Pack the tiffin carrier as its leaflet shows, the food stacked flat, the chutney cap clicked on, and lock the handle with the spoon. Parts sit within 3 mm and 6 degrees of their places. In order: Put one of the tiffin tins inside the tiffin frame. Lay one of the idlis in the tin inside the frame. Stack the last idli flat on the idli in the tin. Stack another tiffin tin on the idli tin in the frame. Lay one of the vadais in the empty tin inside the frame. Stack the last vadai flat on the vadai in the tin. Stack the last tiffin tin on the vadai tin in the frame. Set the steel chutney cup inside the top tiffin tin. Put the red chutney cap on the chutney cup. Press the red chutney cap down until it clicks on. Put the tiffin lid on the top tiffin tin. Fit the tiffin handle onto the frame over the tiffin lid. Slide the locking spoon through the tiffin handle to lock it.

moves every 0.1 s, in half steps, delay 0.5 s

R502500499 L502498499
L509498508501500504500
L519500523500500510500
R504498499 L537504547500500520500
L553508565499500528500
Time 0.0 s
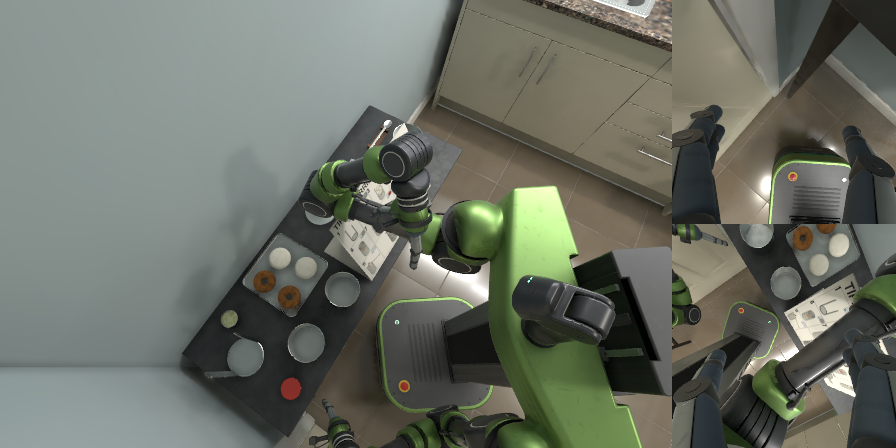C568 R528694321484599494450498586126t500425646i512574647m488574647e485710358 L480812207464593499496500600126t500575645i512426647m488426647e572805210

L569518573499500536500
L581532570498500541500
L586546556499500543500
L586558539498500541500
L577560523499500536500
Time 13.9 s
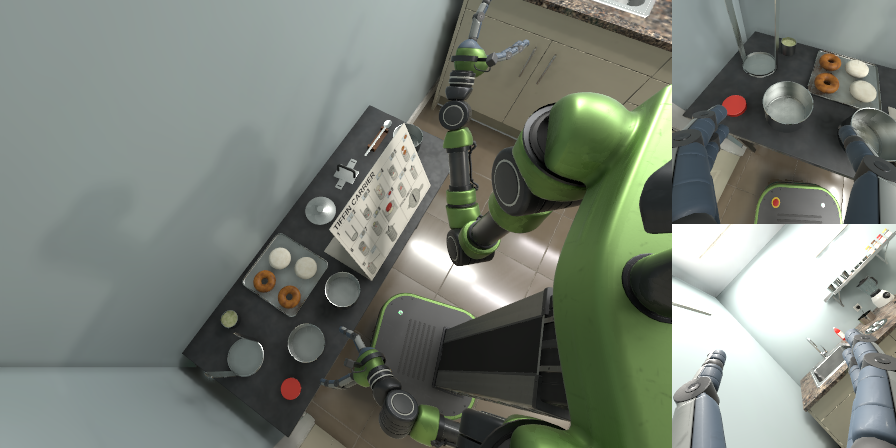C568 R597656443562465570573558464126t500425646i512574647m488574647e583730324 L491752258427564524532500595123t500571645i512430647m488430647e606707200

R468550501475466479500
R467556500474466478500
R465560499476466478500
R466564497476464478500
R466570497476464478500
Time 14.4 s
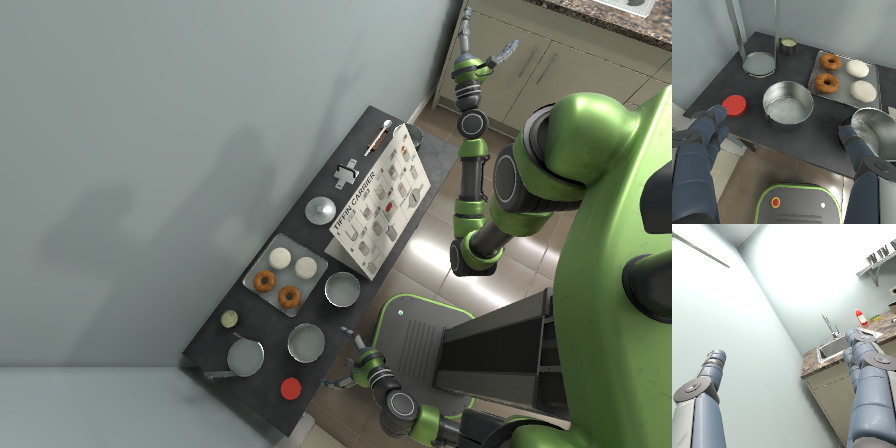C568 R592665446541472587587540472126t500425646i512574647m488574647e583729316 L491752258427564524532500595123t500571645i512430647m488430647e606707200

R468574498474464478500
R469580499474464478500
R472584499474464478500
R475590498475466479500
R478592500474466481500 L499500502
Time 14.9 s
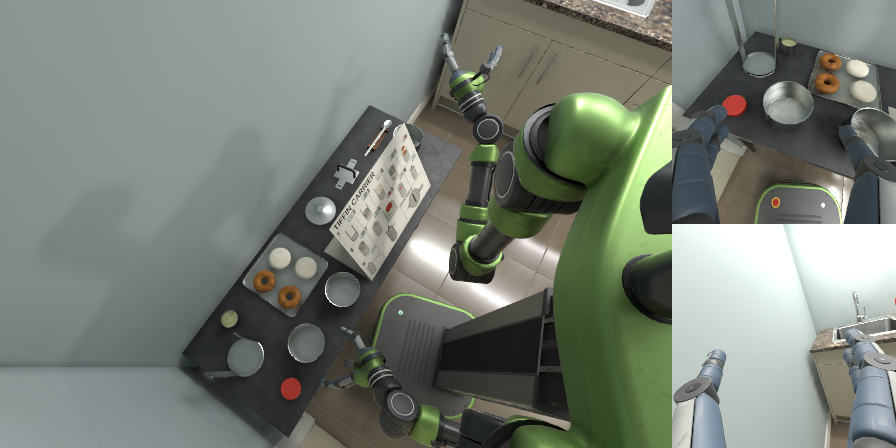C568 R584678446513485598597521490126t500425646i512574647m488574647e581729314 L491752258427564524532500595123t500571645i512430647m488430647e606707200

R481596500471466482500 L488506507501498506500
R487598499471464482500 L471514515504496512500
R491600499471466482500 L453524525506492520500
R495600497470466483500 L437530531508490524500
R499596494469466485500 L439532532508490524500
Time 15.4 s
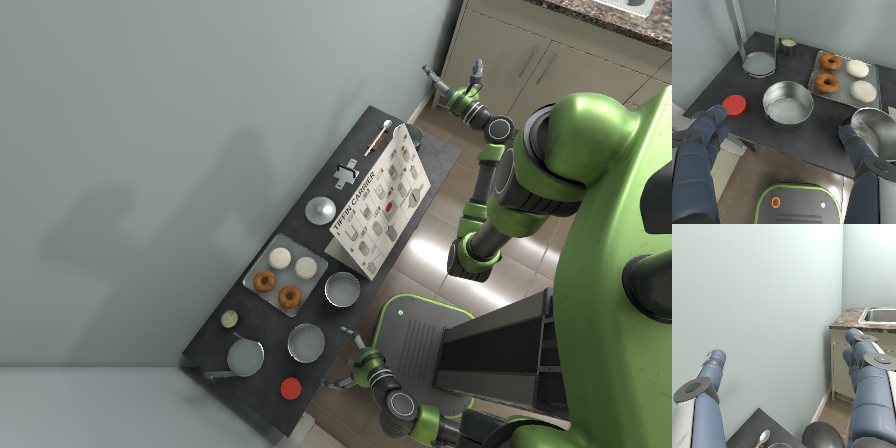C568 R576699446484505598599504516126t500425646i512574647m488574647e581729317 L491752258427564524532500595123t500571645i512430647m488430647e606707200

R501590491471468486500 L444528528506492523500
R504576491474472488500 L460520522504494517500
R505562492478478490500 L472514513502496511500
R505542492483484494500 L487508506501498506500
R504528493489488495500
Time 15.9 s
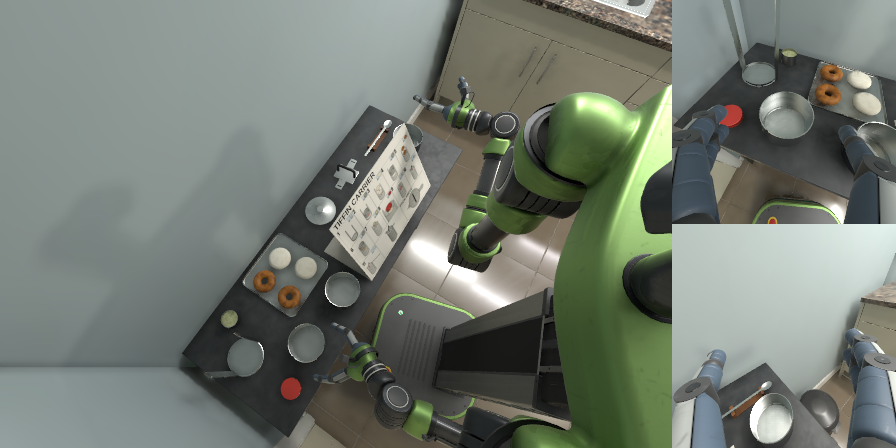C568 R574721445461529588591498541126t500425646i512574647m488574647e584730326 L481757263418553523527500596124t500571645i512430647m488430647e597712195

hold
R500504496
hold
hold
hold
